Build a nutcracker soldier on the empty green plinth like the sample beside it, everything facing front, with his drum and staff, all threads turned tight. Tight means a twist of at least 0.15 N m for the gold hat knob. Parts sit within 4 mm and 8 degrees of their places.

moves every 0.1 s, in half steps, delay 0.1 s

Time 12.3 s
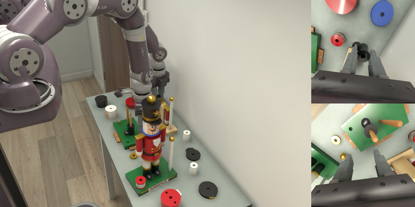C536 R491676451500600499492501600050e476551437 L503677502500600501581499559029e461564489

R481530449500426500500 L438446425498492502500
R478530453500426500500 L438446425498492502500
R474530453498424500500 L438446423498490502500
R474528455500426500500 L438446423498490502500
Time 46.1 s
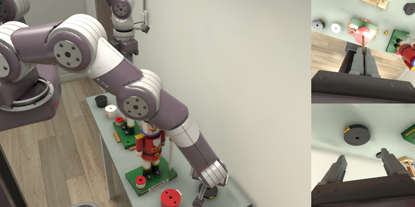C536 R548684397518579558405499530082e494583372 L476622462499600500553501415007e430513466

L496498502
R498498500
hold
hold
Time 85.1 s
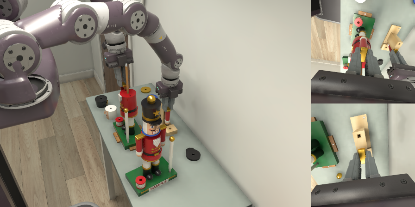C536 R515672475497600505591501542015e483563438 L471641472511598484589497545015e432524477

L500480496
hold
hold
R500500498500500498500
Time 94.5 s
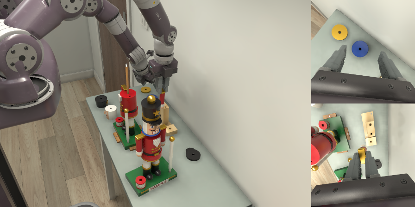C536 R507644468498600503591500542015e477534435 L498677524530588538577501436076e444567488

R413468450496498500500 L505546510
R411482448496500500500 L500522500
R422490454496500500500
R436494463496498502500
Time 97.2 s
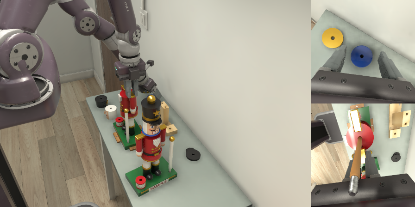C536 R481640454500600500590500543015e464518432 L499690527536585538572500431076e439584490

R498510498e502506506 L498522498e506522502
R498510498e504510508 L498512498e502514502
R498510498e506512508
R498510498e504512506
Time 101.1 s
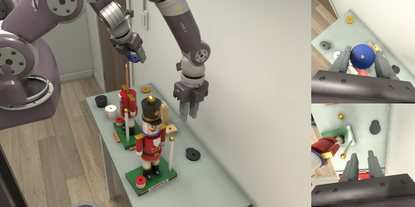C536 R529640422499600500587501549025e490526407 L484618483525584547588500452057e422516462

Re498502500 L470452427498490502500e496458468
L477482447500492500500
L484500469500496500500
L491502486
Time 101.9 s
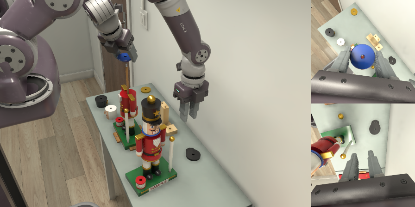C536 R529640422499600500587501549025e489526407 L477607464521585549591501459057e420509455

hold
R498498502
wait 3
L500508504
L500518506500500502500
L500522506
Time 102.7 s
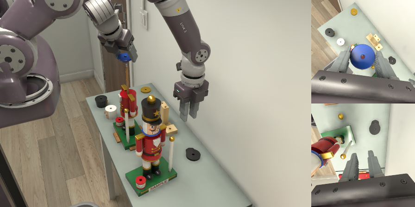C536 R529640422499600500587501549025e489526407 L477608464521585549591501459057e420509454

L498520504
L496520502
L496528500
L498546500
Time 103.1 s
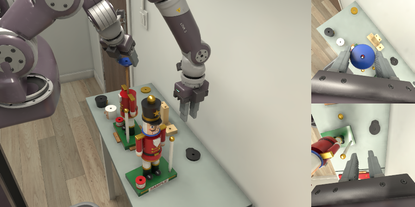C536 R529640422499600500587501549025e489526407 L477613465520585549591502460057e423512454

L498564500
L498574500
L498576500
L498574500
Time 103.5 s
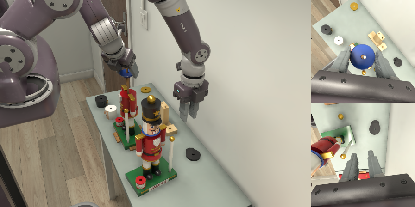C536 R529640422499600500587501549025e489526407 L477625465520585549592502460057e428520451

L496570500
L496554500
L496534500
L496516500
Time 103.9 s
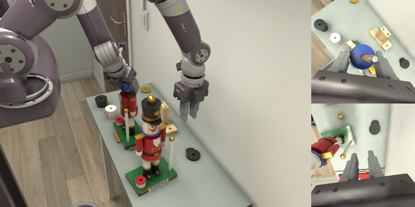C536 R529640422499600500587501549025e489526407 L478640465520585549591502460057e433531449

hold
hold
hold
R502510506 L498500502500500500511
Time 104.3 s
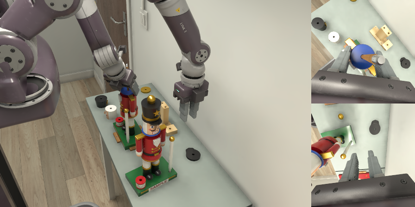C536 R529640422499600500587501549025e489526407 L477642465521585549591501459057e434532449

R509528514
R513556519
R517580521500500500540 L496494500
R517594523502500498540 L496472500
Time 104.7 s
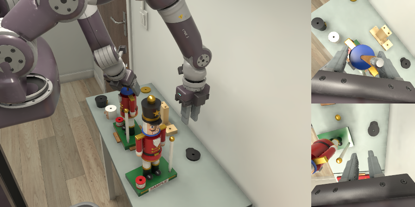C536 R530644424499600499587501549025e492532409 L477642465521585549591501459068e434532449

R517596523502500498531 L496448500496498502500
R517596523 L494436508483498515500
R517594523 L495438522469496528500
R519594523 L499458552458494538500
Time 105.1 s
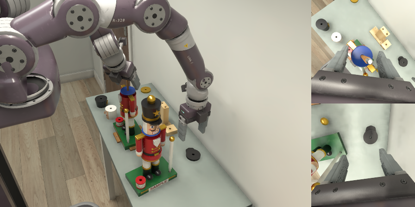C536 R535667429498600500587502549074e497553413 L477634465517588545592503460068e432524452

R517592523 L502486576452492543500
R513574519e496592506 L494520580456492536500e537498558
R509552514 L478546571465492528500
R504526506 L461568554477494519500
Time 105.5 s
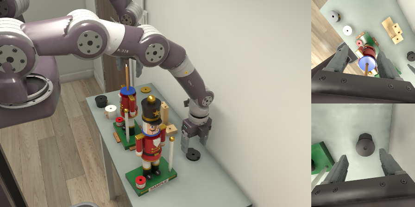C536 R539686433498600500587502549074e497575415 L477630478489598515591516462068e440518469

L450580539487494511500
R496498498 L445588525494496502500
L447590521498498496500
L449590517501498490500
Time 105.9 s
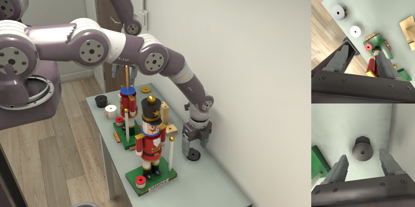C536 R539689434499600500587501549074e496580415 L468647488479598501591520464068e446529481

L449590517503498484500
L451588517503498480500
R498498500 L455586514503498480500
L466574508501498482500
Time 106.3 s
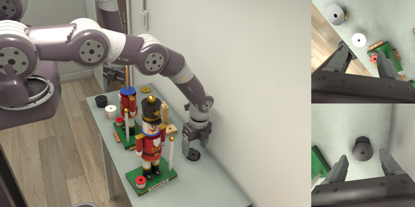C536 R539689434499600500587501549074e496580415 L457667491489599501593511466068e447542486

L480558503499498486500
L492532500500500492500
hold
L500498498500500498500
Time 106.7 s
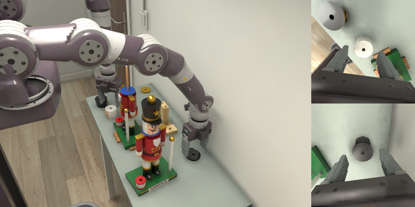C536 R539689434499600500587501549074e496580415 L453679493498600501594502467068e444553489

hold
hold
L496522498
L496546496502498498500
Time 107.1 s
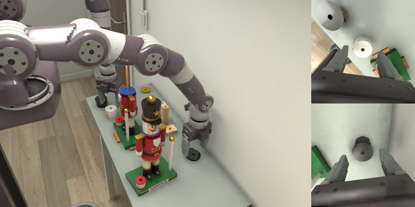C536 R539689434499600500587501549074e496580415 L453679493499600501594502467068e443553489

L496548496
L496530496
L498514498
hold
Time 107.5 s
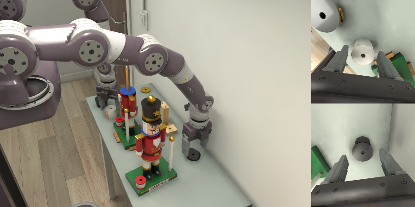C536 R539689434499600500587501549074e496580415 L452688492499600502595501468068e442561487

hold
L498498500500500500478
hold
hold
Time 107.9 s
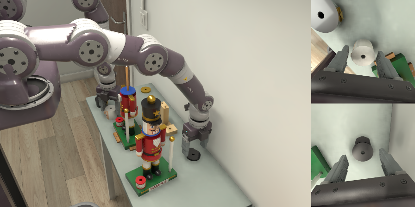C536 R539689434499600500587501549074e496580415 L452689492499600502595501468051e442562487

hold
hold
L498498498500500498496
hold
L498498500
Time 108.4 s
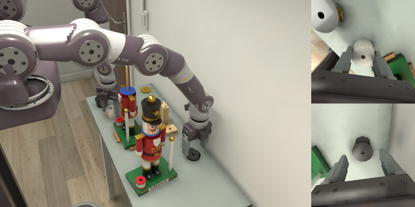C536 R539689434499600500587501549074e496580415 L452689492499600501595501468049e442562487

hold
L498494500
L498472500
L498444500500498500500
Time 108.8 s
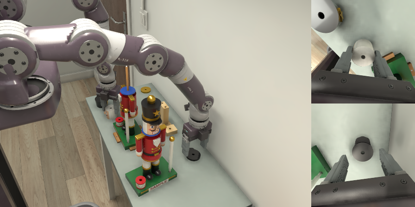C536 R539689434499600500587501549074e496580415 L452688492500600501595501468049e441562488

L498424498500496500500
L498414496500494502500
L498412496500494502500
L500412496498494502500
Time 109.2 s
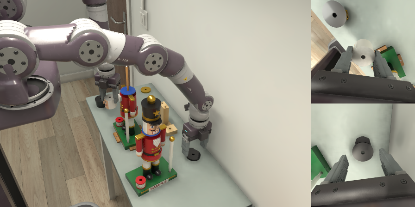C536 R539689434499600500587501549074e496580415 L453672492500600502596501471049e441547487

L502410496498492502500e502414498
Re500504500 L502412494500492502500e492418492
L502410492500494500500
L503412490500494500500
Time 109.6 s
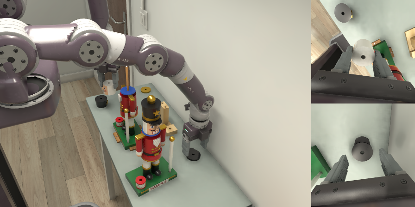C536 R539689434499600500587501549074e496580415 L454653491499600502597501476049e440529486

L505412488500494500500
L509412486500494502500
L513404481498492502500
L517400475498492500500
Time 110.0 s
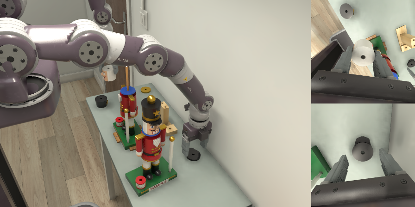C536 R539689434499600500587501549074e496580415 L456634489499600502598501480049e433513482

L524398467498492500500
L530402458498492502500
L539416446500492502500
L551428435500492500500
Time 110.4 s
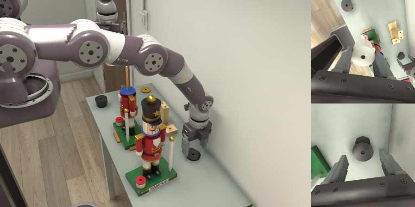C536 R539689434499600500587501549074e496580415 L462613481499600501599501486049e423500475

L556438427498492500500
L556448427498492500500
L545472440498492500500
L530494458
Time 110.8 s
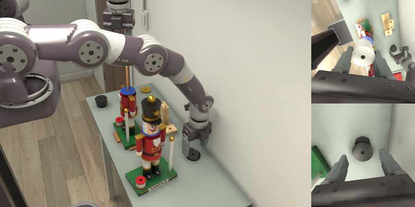C536 R539689434499600500587501549074e496580415 L473602467499600502600501492049e422497468

L515504479
hold
hold
hold
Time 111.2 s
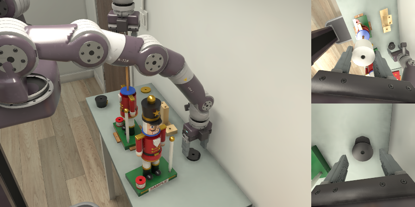C536 R539689434499600500587501549074e496580415 L477602463499600501600502493049e425498466

hold
R496508498 L500508496500498500500
R496518498500502500500 L500516494
R496522498500504500500 L498518496
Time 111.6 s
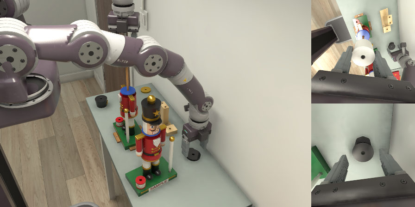C536 R539690434499600500587501549074e496581415 L477603463499600501600501494049e425499466

R498518498 L498516498498500500500
R498516498 L496518500
R498514500 L496522500
R498510500 L496538500
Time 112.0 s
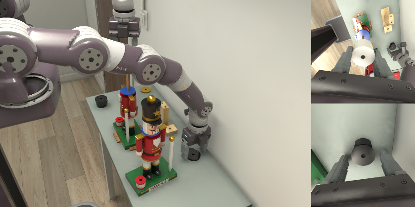C536 R539695434499600500588501548074e495587414 L477608462498600500600502494049e428501466

R498506500 L498554500
L498566500
R498498500500500500477 L498570500
L500566500
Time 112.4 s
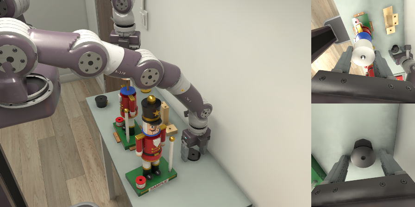C536 R539697434499600500588501548074e494590413 L477618462498600500600502494049e434506465

L498560500
L496544500
L496528500
L498514500
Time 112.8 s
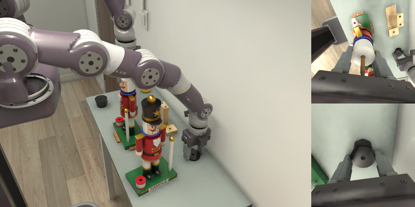C536 R539697434499600500588501548055e494590413 L477632462498600500600502494049e440514465

hold
hold
R490470501500494500500 L498498500500500500511
R480438501500484500500
